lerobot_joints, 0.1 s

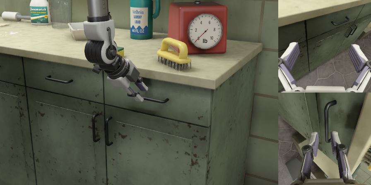R joints 86 33 84 -15 43 86, 558 -542 763, 65 -25 -71, 71 -11 69, 25. L joints 85 -2 94 136 -76 0, 565 83 834, 63 -70 -34, -71 -70 11, 96. Torso joints 775. Camera -420 -923 1136, 88 35 -34, 37 -93 0
{"right_j1.pos": 85.6, "right_j2.pos": 32.9, "right_j3.pos": 84.1, "right_j4.pos": -15.0, "right_j5.pos": 43.2, "right_j6.pos": 85.7, "right_grip.pos": 26, "left_j1.pos": 85.0, "left_j2.pos": -1.9, "left_j3.pos": 93.9, "left_j4.pos": 135.9, "left_j5.pos": -76.5, "left_j6.pos": 0.2, "left_grip.pos": 100, "t1.pos": 775.2}

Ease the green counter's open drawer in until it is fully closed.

{"right_j1.pos": 89.9, "right_j2.pos": 37.6, "right_j3.pos": 96.3, "right_j4.pos": -15.5, "right_j5.pos": 50.9, "right_j6.pos": 79.6, "right_grip.pos": 60, "left_j1.pos": 85.0, "left_j2.pos": -1.9, "left_j3.pos": 93.9, "left_j4.pos": 135.9, "left_j5.pos": -76.4, "left_j6.pos": 0.2, "left_grip.pos": 100, "t1.pos": 775.1}
